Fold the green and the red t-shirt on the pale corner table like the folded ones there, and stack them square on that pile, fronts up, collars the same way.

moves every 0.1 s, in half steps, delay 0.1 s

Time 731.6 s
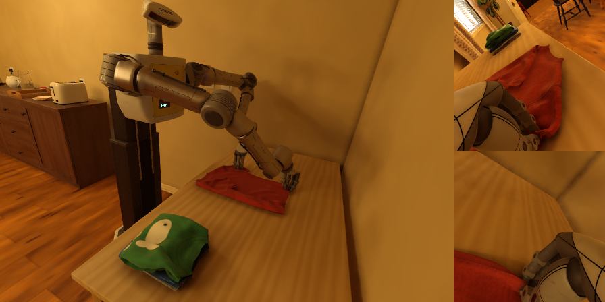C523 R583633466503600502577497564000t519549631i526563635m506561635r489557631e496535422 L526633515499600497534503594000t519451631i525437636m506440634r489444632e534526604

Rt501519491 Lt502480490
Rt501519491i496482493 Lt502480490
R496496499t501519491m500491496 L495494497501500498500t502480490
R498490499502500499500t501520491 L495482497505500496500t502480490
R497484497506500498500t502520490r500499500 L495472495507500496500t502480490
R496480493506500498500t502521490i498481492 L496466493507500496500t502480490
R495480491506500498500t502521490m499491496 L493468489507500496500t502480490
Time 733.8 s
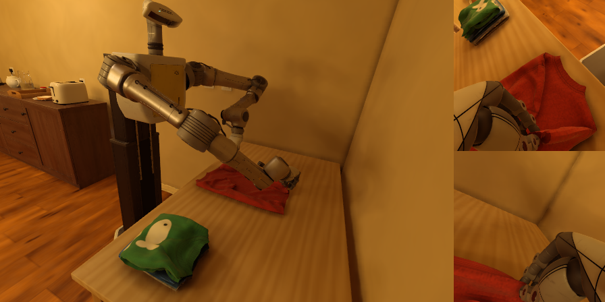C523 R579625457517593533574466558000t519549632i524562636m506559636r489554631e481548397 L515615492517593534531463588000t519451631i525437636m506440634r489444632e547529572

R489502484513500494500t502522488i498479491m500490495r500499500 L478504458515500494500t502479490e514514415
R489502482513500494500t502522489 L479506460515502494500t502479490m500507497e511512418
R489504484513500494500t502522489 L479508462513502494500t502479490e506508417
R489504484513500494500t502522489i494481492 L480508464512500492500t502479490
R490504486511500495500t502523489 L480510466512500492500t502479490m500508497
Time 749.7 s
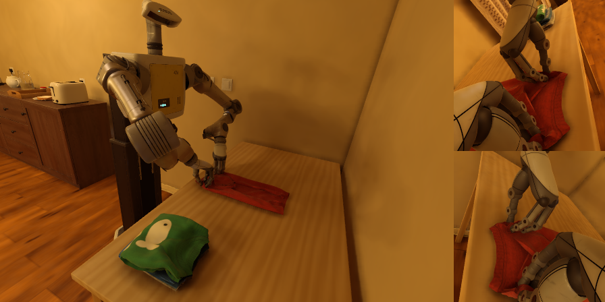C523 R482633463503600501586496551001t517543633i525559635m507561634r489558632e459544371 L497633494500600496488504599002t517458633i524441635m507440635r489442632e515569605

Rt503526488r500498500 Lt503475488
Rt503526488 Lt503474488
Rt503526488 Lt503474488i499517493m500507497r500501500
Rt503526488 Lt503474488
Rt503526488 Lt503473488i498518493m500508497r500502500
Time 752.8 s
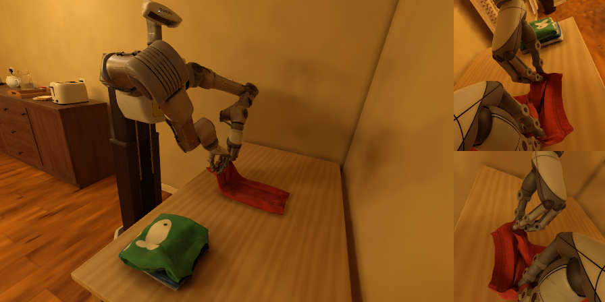C523 R495610456486599507581507559000t518544633i524560636m506559634r489553631e463507369 L510609488486599506497493600000t517457634i528444636m506446635r489449631e537541594

Rt503527487 Lt504470486
Rt503527487 Lt504470486
Rt503527487 Lt504470486
R509490495501502502500t503527487 L509490495501500502500t504470486
R527474486501502504500t503527487e508450512 L527474486502498506500t504470486
R542462478502502506500t503527487e507432517 L544462478504498507500t504470486
R549460476502504508500t503527487 L549460476504498507500t504470486
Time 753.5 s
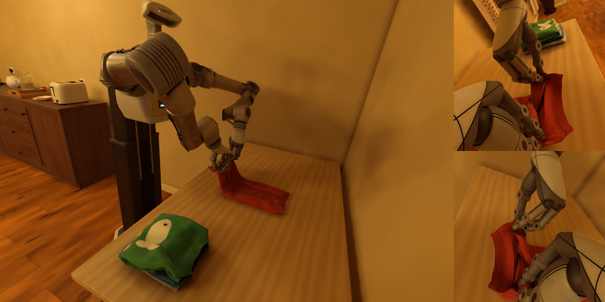C523 R500606454484598507581509558000t518544633i524560636m506559634r489553631e464499371 L515605485483598508496492600000t517456634i528444636m506446635r489449631e540535591

R549468474502504508500t503527487 L549468474504496505500t504470486e524446466
R549476474502504508500t503527487 L549474474504496505500t504470486m500509496e520458467
R551482475502504508500t503527487 L551482474506496507500t504470485i493520491e520464466
R553488473503506510500t503527487 L553488473507494509500t504470485
R555492472503508510500t503527487 L555492472507490509500t504469485
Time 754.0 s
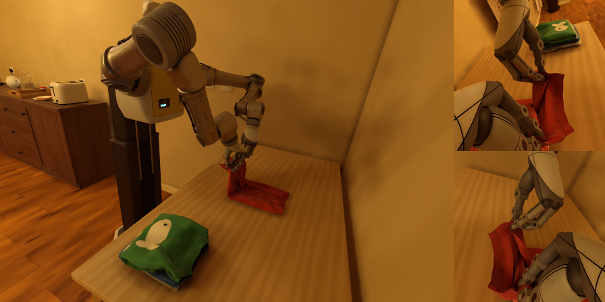C523 R514600447476597511582514555000t518544633i524560636m506559634r489553631e467487377 L528600479476596511493487599000t517456634i524442637m506446635r489449631e545524583

R557494472503510510500t503527487 L557494472507490509500t504469485i496522490
R557494472501510510500t503527487 L557494472508490508500t504469485i497523490
R557496472501510510500t503527487 L557496472508492508500t504469485
R557502472501510510500t503527487 L557502472508492506500t504469485
R557508472501510512500t503527487 L555510472508490506500t504469485
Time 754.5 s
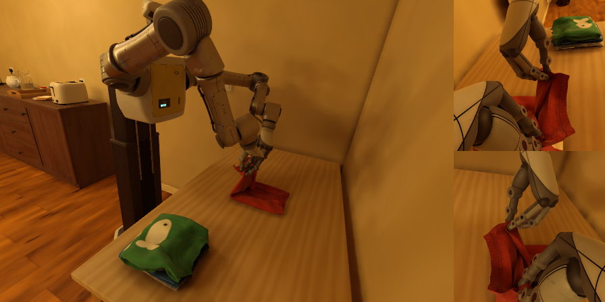C523 R528600440468594515585521548000t518544633i524560636m506559634r489553631e475481389 L543599471467593516487479597000t517457634i525442637m506446635r489449631e548522572

R557516472501510512500t503527487e543520550 L554518471508490506500t504469485
R557528472501508510500t503527487e537548527 L555526472508490508500t504469485
R552536471499508511500t503527487e530566510 L555534472508492508500t504469485
R548540472499510511500t503527487e530572510 L551538474508492506500t504469485
R544542473501508510500t503527487e529576515 L547542475508492506500t504469485
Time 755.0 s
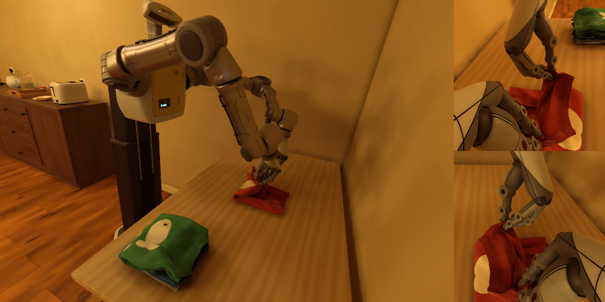C523 R542607433459589519586530541000t518544633i524560636m506559634r489553631e484491396 L557607464458589520481471594000t517457634i525442637m506446635r489449631e550527559

R544542478503506510500t503527487e525582514 L544544478508494506500t504469485
R540542481503506510500t503527487e522588513 L540544481508494506500t504469485
R535544482502506508500t503527487e518586514 L535542482505496505500t504469485
R527540484500504506500t503527487e514584513 L527538484505496503500t504469485
R518534491t503527487e508576506 L518534489t504469485
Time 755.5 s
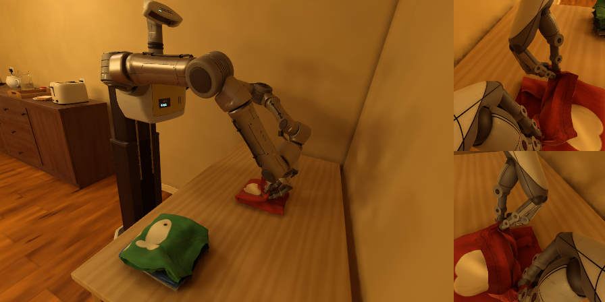C523 R552618427453585523585537538000t518544633i524560636m506559634r489553631e489510399 L567618459452585523479464591000t517456634i525442637m506446635r489449631e549536544

R514528492500502500500t503527487e505566505 L514528492502498499500t504469485
R512520492500502500500t503527487e505554509 L513520494t504469485
R507520494t503527487e502552508 L507520496502498499500t504469485
R505516496500502500500t503527487e502546508 L505516496t504469485
R502512499501502502500t503527487e500538508 L501510498t504469485
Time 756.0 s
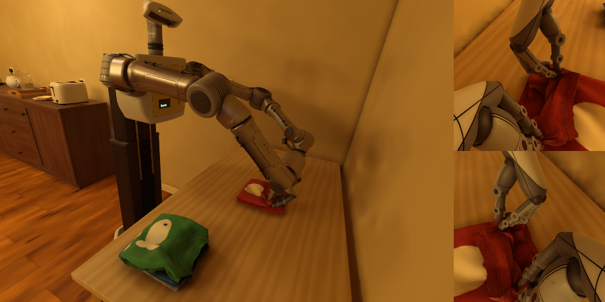C523 R556624426452584524585538537000t518544633i524560636m506559634r489553631e489521399 L571624457451584523478462590000t517456634i525442637m506446635r489449631e547540538

Rt503527487 L498504499500500500500t504469485
Rt503527487 Lt504469485
Rt503527487 Lt504469485
Rt503527487 Lt504469485
Rt503527487 Lt504469485
Rt503527487 Lt504469485
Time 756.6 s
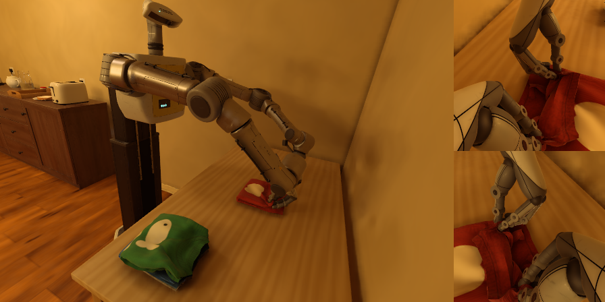C523 R556625426451584524585539537000t518544633i524560636m506559634r489553631e489523400 L571625457451584523478462590000t517456634i525442637m506446635r489449631e547541537

R496498499t503527487 Lt504469485
R496496499t503527487 Lt504469485
Rt503527487 Lt504469485
Rt503527487 Lt504469485
Rt503527487 Lt504469485
Rt503527487 Lt504469485
Rt503527487 Lt504469485
Rt503527487 L498498501t504469485
R496500501t503527487 L499500502t504469485
R498504501t503527487 L501502502t504469485
Rt503527487e499528502 L500502500t504469485
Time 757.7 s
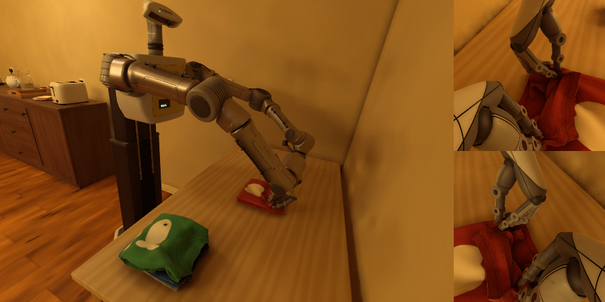C523 R556625426451584524585538537000t518544633i524560636m506559634r489553631e489523400 L571626457451584523478462590000t517456634i525442637m506446635r489449631e546541537

R499502498t503527488 L500502500t504469485
R499498496497500497500t502520492i498485494m500495498r500502500 L500500500499500496500t502477490i497516493m500504497r500497501
R499498498496500493500t500507498i500494498m500499500r500506500e496510493 L498498501498500494500t501489497i499508497m500500499r500495500
R500496500496500493500t499494500i501504499m500505500r500509500e493512489 L500496500496500493500t500502500i501496499m500493500r500491500
R501496498498500492500t499496501i500501499m500502500r500506500 L502494499496500493500t500501500i500501498m500497500r500495500
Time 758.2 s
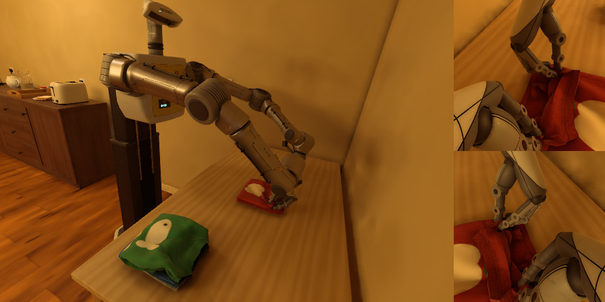C523 R557626425454586522586536536001t517543634i525560636m506560635r489558631e487525397 L572626457454586522477464590000t517456634i525440637m506444635r489444631e547541538

R503496497498500492500t499492501i500504499m500505500r500507500 L503494497495500491500t499505500i500498498m500494500r500494500
R503494497495500491500t499495501m500502501r500504500 L503494497495500491500t500503500i499500498m500497500r500498500
R504494499495500491500t499494500i500505500m500505500r500506500e496510493 L505494496496500493500t499506500i500496499m500493500r500495500
R505492496495500491500t500499500i500502501m500501500r500502500 L506494498496500493500t500502500i500498500m500498500r500498500
R510496491495500489500t499497500i500504501m500504500r500504500 L512494497494500487500t499504500i500495501m500496500r500495500
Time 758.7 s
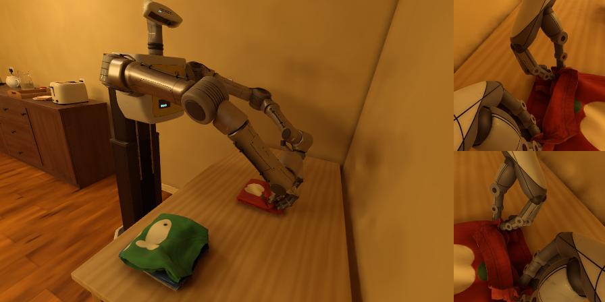C523 R559625424461590519588531535015t516535634i525566635m506566635r489566631e486523394 L574625456459589519475469592010t516462634i525437634m507436635r489437631e547540540

R513494488494498485500t500499500i500501500m500502500r500502500 L516494498493500483500i500497501
R514492484493498481500t499495500i500504500m500505500r500505500 L522492498491502482500t499505500i500494501m500495500r500494500
R515490479493498481500t500499500i500501500m500501500r500501500 L525492499491502482500t500502500i500498500m500498500r500498500
R511490478491500482500t499497500i500504500m500503500r500503500 L523492502491500482500t499504500i500496500m500496500r500496500e503494510
R505490482491498484500t500499500i500501500m500501500r500501500 L519490507491500484500t500501500i500499500m500499500r500499500
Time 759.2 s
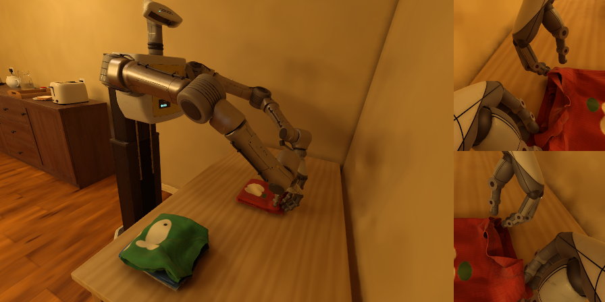C523 R564624419474596512592520534021t515532634i525569636m506569635r489570631e484521391 L581624455474596513471480594018t516466634i525432635m507432635r489432631e548539545

R498486484494494485500t499496500i500504500m500504500r500504500 L510484512492506486500t499504500i500496500m500496500r500495500
R492482486496492487500t500499500i500501500m500501500r500501500 L505482517492510488500t500502500i500499500m500499500r500498500
R485476483496490487500t499496500i500504500m500504500r500504500 L503478520493510489500t499505500i500496500m500495500r500495500
R483470482497488488500t500499500i500501500m500501500r500501500 L503472524493510489500t500501500i500499500m500499500r500499500
R480466479497488488500t499496500i500504500m500504500r500504500 L501466527493510489500t499504500i500495500m500496500r500496500
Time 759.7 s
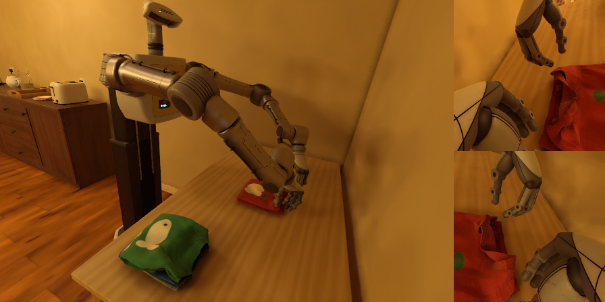C523 R562620415485599506591511541029t515528634i525574636m506574635r489574631e478517384 L584620459485599507476489597028t515471634i525428635m507427635r489426631e549536553

R478464479497490488500t500499500i500501500m500501500r500501500 L500464531493512489500t500501500i500499500m500499500r500499500
R473460478497490488500t499496500i500504500m500504500r500503500 L499460534493512491500t499504500i500495500m500496500r500496500
R471460479497490490500t499494500i500506500m500506500r500506500 L499460534493510491500t499507500i500494500m500493500r500494500
R480472487498492494500 L498472521t499507500i500493500m500493500r500493500
L496490509499502498500
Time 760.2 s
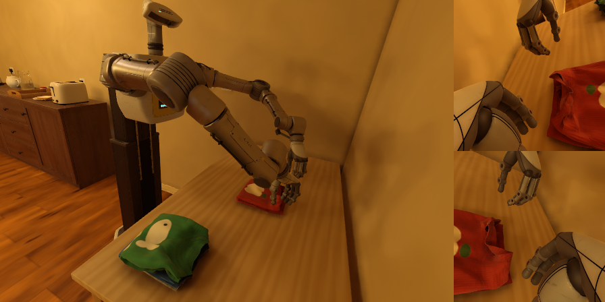C523 R557611409494600502588504548042t514522634i525580636m506580635r489581631e470511375 L585611466494600502484497599041t514478634i525421635m507420635r489420631e549531565

Lr500498500
hold
hold
L496496501
L496494501
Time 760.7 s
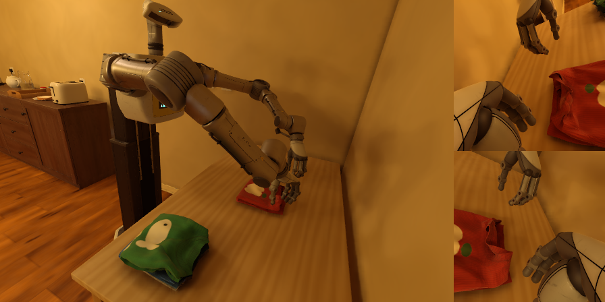C523 R557611409494600503587504548044t514521634i525581636m506581635r489582631e470511375 L585611466493600503485496599045t514480634i525419635m507419635r489418631e549531565

hold
hold
hold
R494500514501494496500 L484502494496506499500
R490504530502488493500 L470504490493512496500
R487510535504484491500 L463508487491516496500
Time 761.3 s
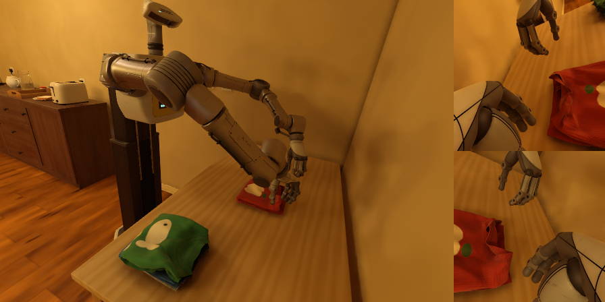C523 R557611411495600503586503551044t514521634i525581636m506581635r489582631e469512374 L583611465494600501487498599045t514480634i525419635m507419635r489418631e548532566

R490512532504484491500 L468510488491516496500
R489514528504484491500 L470514488491518496500
R491514527504484491500 L474516488491516496500e498516492
R492516525504484491500 L476516490491516496500
R493518521504484491500 L479516493491516496500
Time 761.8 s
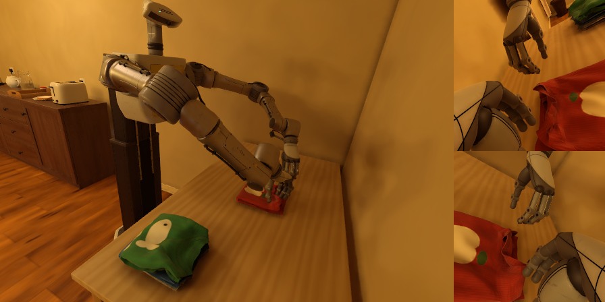C523 R555615419503600505578494563044t514521634i525581636m506581635r489582631e467521372 L576615462497600494502506600045t514480634i525419635m507419635r489418631e547536566

R494520514504484491500 L484518494491516496500
R494520510504484491500 L488518495491514498500
R498522507 L491522496494510500500
R499522504 L493522498
R500524506 L495526497
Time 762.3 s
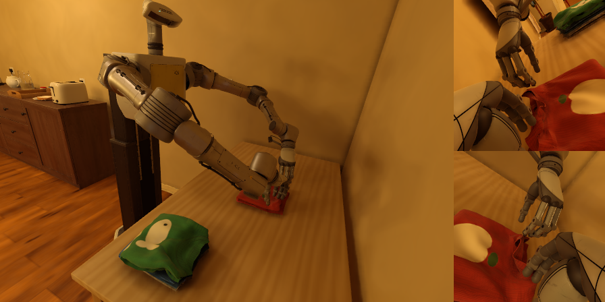C523 R555620422508599508569488571044t514521634i525581636m506581635r489582631e465532372 L573620460498599487514513598045t514480634i525419635m507419635r489418631e546542566

R499526504 L497526497
R499530502 L497528497
R499532502 L498530499
R498534501 L496534499
R499530502 L498532501
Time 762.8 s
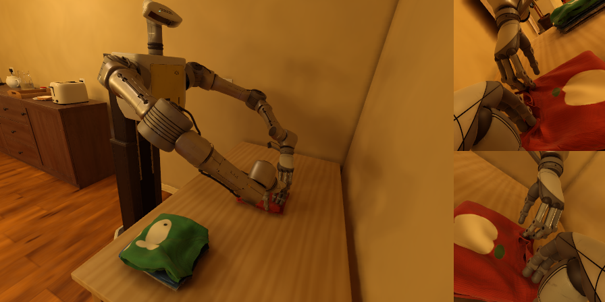C523 R555628423508599508570488571044t514521634i525581636m506581635r489582631e465539374 L573628459497599487514513598045t514480634i525419635m507419635r489418631e545548563

R498520501 L496520501
hold
L496500501
R498500501 L498500501502500499500
hold
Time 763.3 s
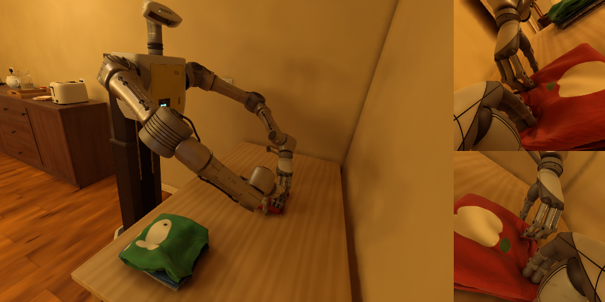C523 R555632423509599508570488571044t514521634i525581636m506581635r489582631e465541375 L572632459498599487514513598045t514480634i525419635m507419635r489418631e544549562

Ri500501500
Rt500502500i500498500m500499500r500498500 Lt500498500i500501500m500501500r500502500
R499500502499500498500m500498500 L498500499t500496499r500505500
R501500504t501503500 L498500499498500499500t501489498i500505499m500502499r500506500
R501500504501500498500t501503500i500496500m500496500r500496500 L497500497t500497500i500502500m500502500r500502500e500504492
R501498504t501508499m500499500r500494500 L497500497498500501500t500498501i500504501m500504501r500503500e500504492
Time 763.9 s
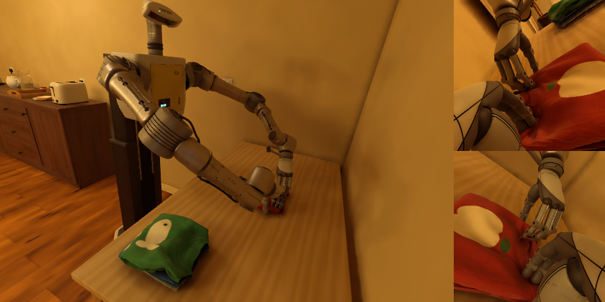C523 R556632423510599509570487571040t514523634i525579635m506579635r489580631e465542375 L573632459498599486514514598036t515473633i525421635m507420634r489423631e544550562

R501500504502500499500t500502500i500499500r500499500 L497500497498500501500t500500501i500503501r500503500e500506492
R503498503502500499500t501503500i500497500m500497500r500498500 L497500497496500501500t500497500i500504500m500504500r500505500e496510495
R503498503501500498500t500502500i500495500m500496500r500496500 L497500497t501496500i500505500m500505500
R502498506501500498500t501504500i500495500m500496500 L497500497498500501500t501492498i499506499m500503499r500504500
R502500506t501504500i500495500m500496500r500495500 L496500495t502481494i499511497m500505498r500504500
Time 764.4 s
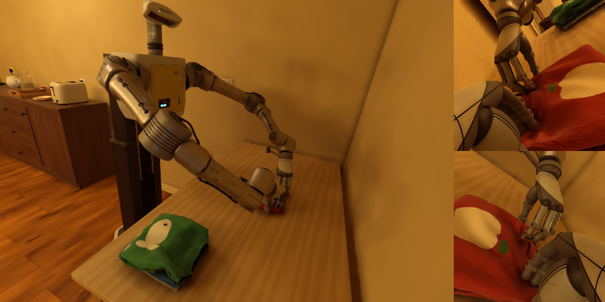C523 R557632424511599510569485571029t515528634i525573636m506575635r489574631e464544375 L572632458497599484514516598029t515471634i525426636m507426635r489427631e544550562

R502500506t501504500i500494500m500496500r500495500 L496500495t503471490i498517495m500509497r500504500
R504500505t501504500m500496500r500495500 L498500494t502475491i499516495
R504500505i500494500m500496500r500495500 L498500494t501484494r500502500
R502500506t501504500m500496500r500496500 Lt500486494i499512496m499507498r500503500
R501500504t501504500i500495500m500496501r500495500 L496500495t500485494i498512496m499508498r500504500
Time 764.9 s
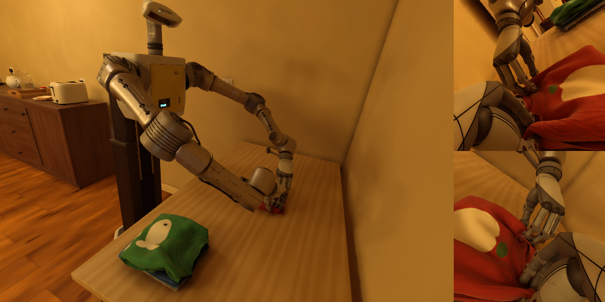C523 R558632426511599511569484571017t516534634i525566636m506568635r489567631e465544376 L572632456497599483514517598005t518454630i525435633m507430634r489432631e544551561

R501500504t501504500i500496500m500496501r500496500 L496500495t501484493i498512496
R501500504t501504500m500496500 L496500495t501483493i498513496m500508498r500503500
Rt500506498i499495498m500498499r500497500 Lt501483493m500508498
Rt502518494i498489496m500495498r500495500 Lt501483492i499514495r500502500
Rt503527489i497484494m500493497r500495500 L498502499t501482492i499514495m500509497r500502500
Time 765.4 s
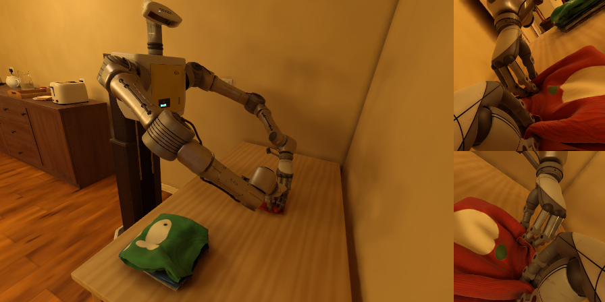C523 R558632426511599511569484570005t517540634i525560635m506563635r489561632e466544377 L572632455497599484514517598004t518454631i524436634m506432635r489436631e544551560

Rt503526488i497484493m500492497 Lt501481492i499515495r500502500
R500500500t503525488 Lt501481492m500509497
Rt503525488i498483493r500499500 Lt501480491m500509497r500502500
Rt503525488r500499500 L498502499t502480491i497515494m500510497
Rt503525488i498482493m500493497 Lt502479491
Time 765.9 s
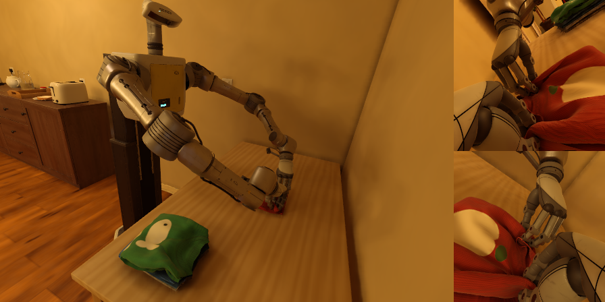C523 R559632426511599511569485570000t518544633i525559635m506561634r489556632e466544377 L572632455497599483514517598003t518455631i525437635m507434635r489439632e544551560

Rt503526488m500492497r500499500 Lt502479491r500502500
Rt503526488r500499500 Lt502479490i498516494
Rt503526488r500498500 Lt502478490m499510496
Rt503527487i496482492m499491496 Lt502478490
Rt503527487 Lt502478490
Rt503527487 Lt502478490r500501499
Rt503527488 Lt502478490m500510496
Rt503527488i499481492 Lt502478490
Rt503527488 Lt502478490i498517493r500501500
